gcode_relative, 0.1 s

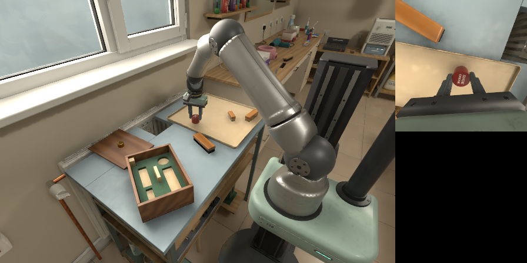R -209 -533 59, 0 0 -100, 25 -97 0, 40. Base. Camera 515 -13 625, -66 -46 -60, -57 82 -1

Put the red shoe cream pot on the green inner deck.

G91 G1 X18.9 Y4.5 Z10.3 A0.0 B0.0 C0.0 S31.4
